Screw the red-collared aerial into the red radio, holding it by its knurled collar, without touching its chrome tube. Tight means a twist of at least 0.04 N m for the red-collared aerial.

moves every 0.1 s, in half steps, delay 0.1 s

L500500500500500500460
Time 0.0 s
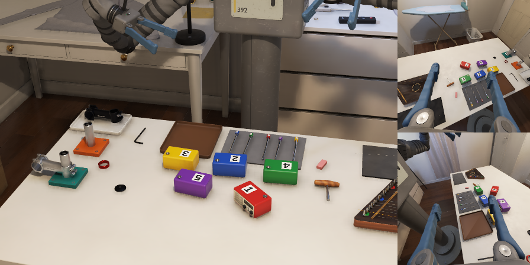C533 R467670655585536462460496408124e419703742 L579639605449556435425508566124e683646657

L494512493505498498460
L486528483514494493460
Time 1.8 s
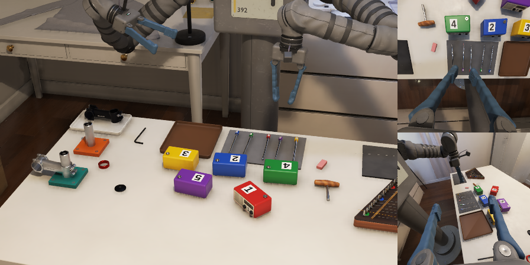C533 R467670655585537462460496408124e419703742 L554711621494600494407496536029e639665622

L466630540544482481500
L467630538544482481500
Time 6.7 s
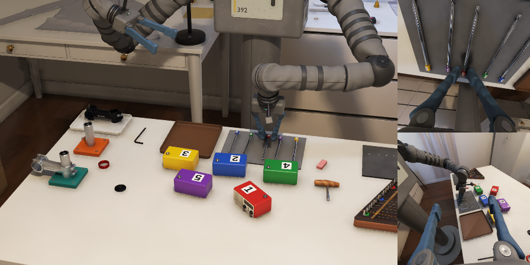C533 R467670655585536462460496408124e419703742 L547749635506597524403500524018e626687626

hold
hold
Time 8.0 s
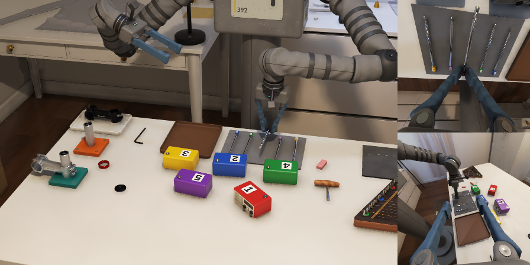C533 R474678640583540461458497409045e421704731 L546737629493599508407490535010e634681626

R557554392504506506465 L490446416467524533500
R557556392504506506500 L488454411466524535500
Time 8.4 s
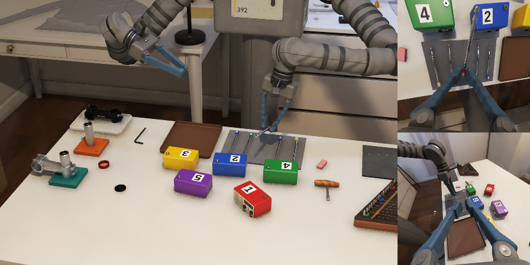C533 R482686624581543460456498410009e425706718 L544729616475597493415482549010e642678628

R558556393504508506500e548512419 L487472404464524534500
R557558392503508508500e549508422 L488476402464524534500
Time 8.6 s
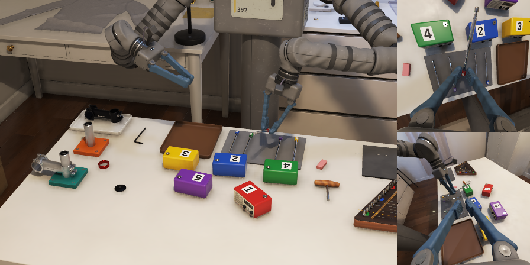C533 R487690615580545459455499411009e429707712 L543727608466593486420479557010e646678631

R558558394503508508500e551506422 L488482402464524536500
R558560394503508508500e553504423 L488486402464524536500
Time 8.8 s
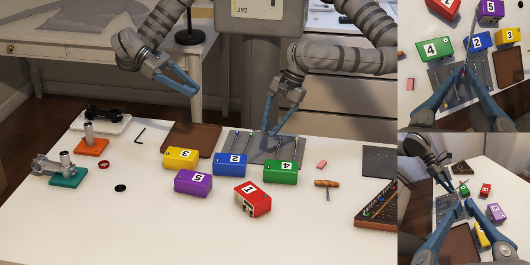C533 R491695607578547458454499411009e432707706 L542725601457588481426478564010e650679634

R558560394504506506500e557500425 L488488402464524536500
R558560394504506506500e559498424 L489490400464524536500
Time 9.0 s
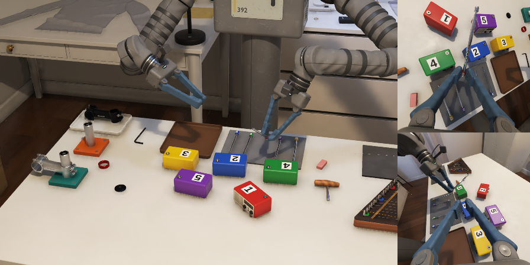C533 R494698601577548458453499412009e434707703 L541725595450583477431477569010e652680635

R557560396504506506500e563496426 L488494402464524536500
R559562397505508509500 L488496402464524536500
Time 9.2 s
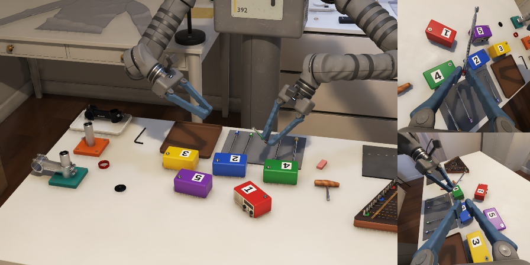C533 R500704591576550458452500413009e441707694 L539724586438574473440478577010e655683639

R559562397505508509500 L488500402464524536500
R560564398503508508500 L490502403464524536500
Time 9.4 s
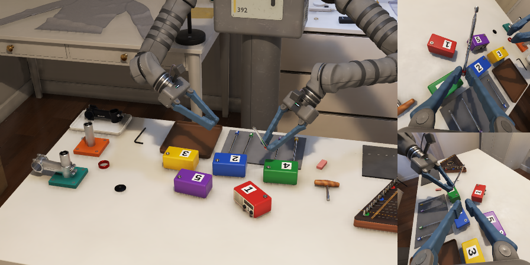C533 R504708583574552457450500413009e446706688 L538723579430565471448480583010e655685641

R560566400504508506500 L491506401464522536500
R561570402504508506500 L491508401464522536500
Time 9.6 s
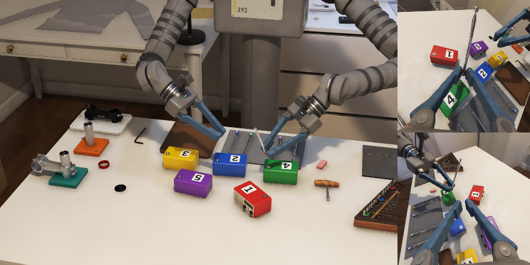C533 R508713575572554457449500414009e451705682 L537723571422556471455484588010e654687641

R560570404504508506500 L491512401464522534500
R560574409504506506500 L491514401464520534500
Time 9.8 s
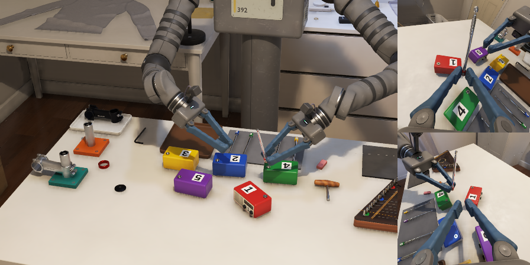C533 R513719568571555456447500415009e457703677 L536724564416546472462488592010e651691641

R559574415502506505500e588470437 L491520405464520534500
R553570428 L492526413469516530500
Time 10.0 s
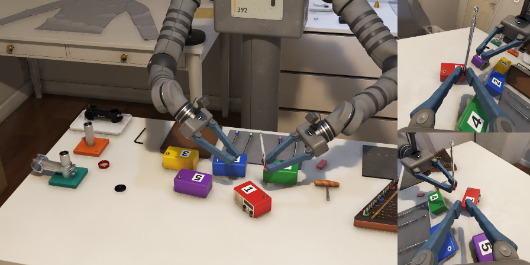C533 R517724561570556456447501415009e463700672 L536726556411536473469493595010e644696641

R546562444 L492532421476514524500
R535550461 L493532439483508514500
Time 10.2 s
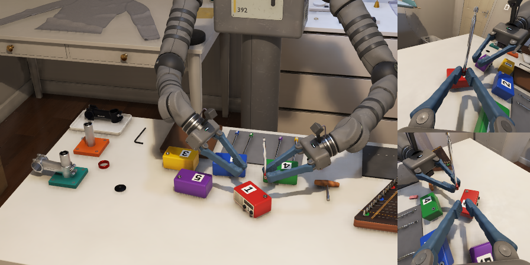C533 R521729556569557456446500416009e469698668 L535728550407527475473497596010e635700639

R526538477 L492532455490504508500
R515524487
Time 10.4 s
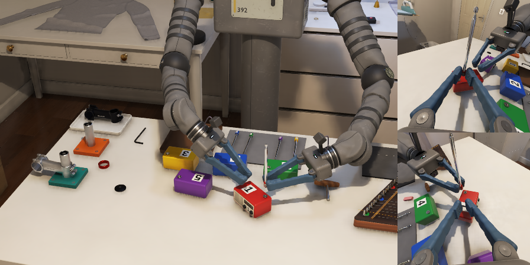C533 R523732554569557456446500416009e471697667 L535730546406524476475499597010e631700638

L497514488
hold
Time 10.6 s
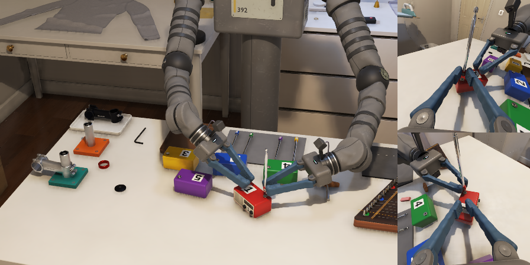C533 R524734553569557455445500416009e473696665 L534732544406522476475500597010e626700636

hold
hold
hold
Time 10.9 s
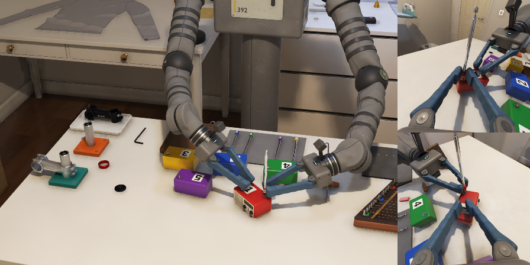C533 R524734553569557455445500416009e473696665 L534732544406522476475501597010e626700636

R502500501
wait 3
R497504501 L502504501498500499500
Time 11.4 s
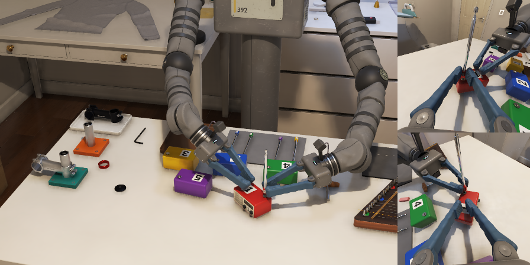C533 R525734553569557455445500416009e473696666 L534732544406523475475501597010e626700636

R497508501 L503508503496500500500
R495510502 L503510503
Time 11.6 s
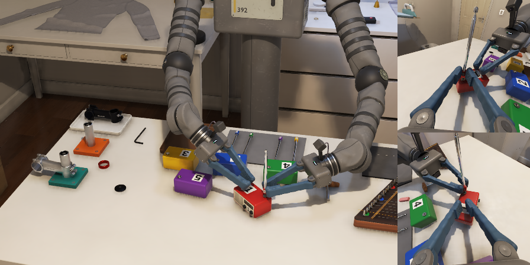C533 R524735553569557455445500416009e473696666 L534733544406523475475502597010e626701636

R497512501 L501510503
R497512501 L499508502
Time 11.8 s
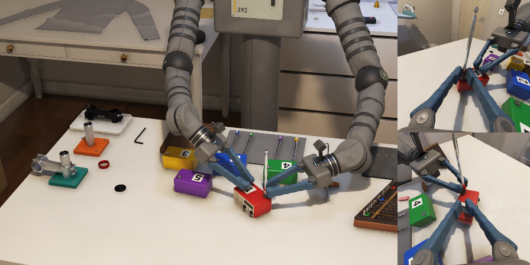C533 R524735553569557455445500416009e473696666 L535733544406522475475503597010e626701637

R500514500 L500508500
R500516500 L500506500
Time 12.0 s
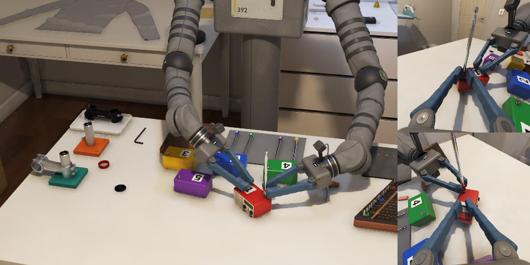C533 R524736553569557455445500416009e473696666 L534734545406522475475503597010e626701637

R500520500 L500506500
L500506500
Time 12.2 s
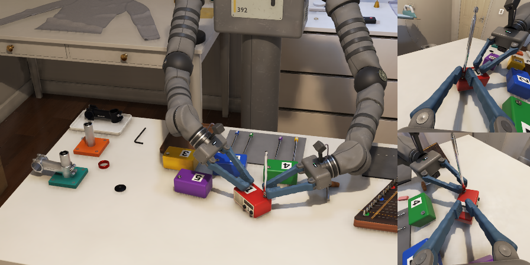C533 R524736553569557455445500416009e473696666 L534734545406522475475503597010e625701637

L501506498
hold
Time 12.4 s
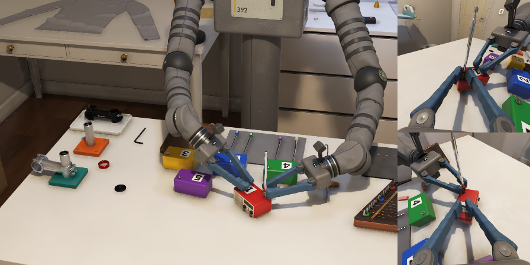C533 R524736553569556455445500416009e473696666 L534735545406522475475503597010e625701637

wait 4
L499504497
hold
hold
hold
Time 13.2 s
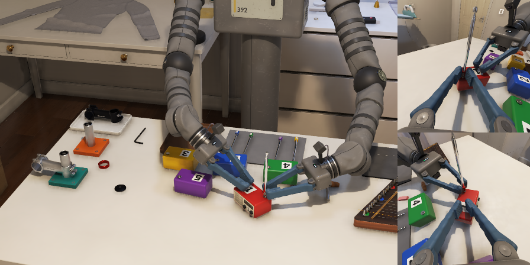C533 R524736553569556455445500416009e473696666 L534735545406522475475503597010e625701637

L501502498
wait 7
L501502498500500500508
hold
hold
hold
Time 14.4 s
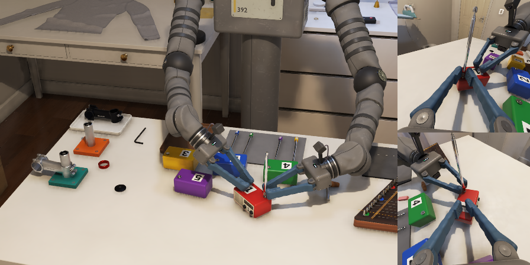C533 R524736553569556455445500416009e473696666 L535735544406522475475503597014e625701637

hold
R500522500 L498504499504498491500
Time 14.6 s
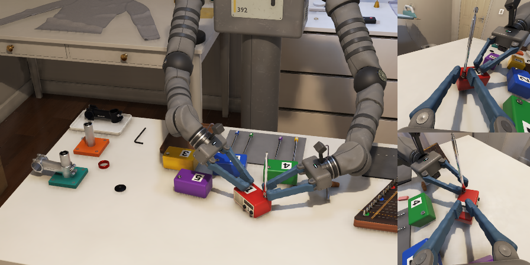C533 R524736553569556455445500416009e473696666 L535735544406522475475503597017e625701637

R500526500 L496504498510496478500
L495506496513492466500
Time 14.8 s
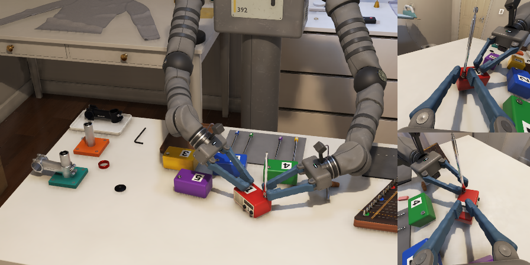C533 R524736553569556455445500416009e473696666 L535735544406524475475502597017e626700636

L495504496517490459500
L497504497516490457500
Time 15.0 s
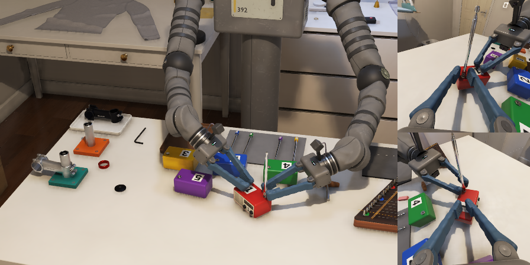C533 R524736553569556455445500416009e473696666 L534735544409533474473501596018e629697635

L497502497516490455500
L497502497518488456500
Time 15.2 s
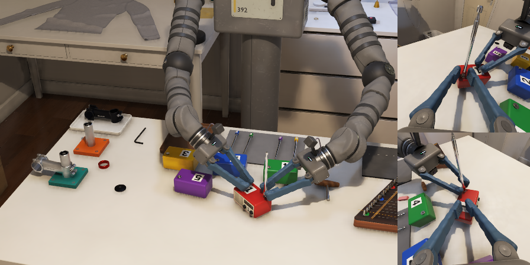C533 R524736553569556455445500416009e473696666 L534735544415545474471501596018e632692632

L499504497518488456500
L500506496519488454500
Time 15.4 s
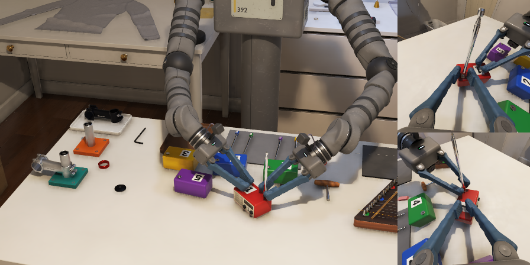C533 R524736553569556455445500416009e473696666 L533735544420553474469500595018e632689630

L500506496517488453500
L500504496514490460500
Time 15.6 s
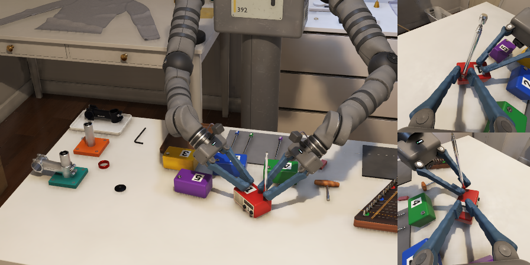C533 R524736553569556455445500416009e473696666 L533736544430566474465499594018e630681625

hold
hold
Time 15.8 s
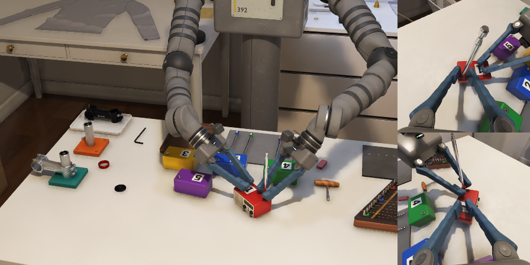C533 R524736553569556455445500416009e473696666 L533736544438574475462500593018e628678622

L502502496
hold
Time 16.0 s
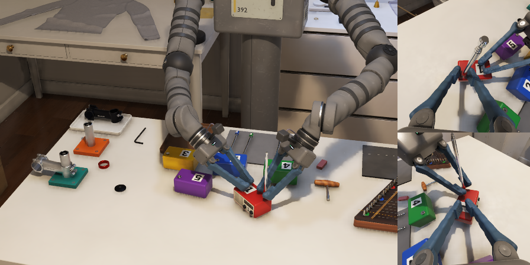C533 R524736553569556455445500416009e473696666 L534736544440576475462500592018e628677622

hold
hold
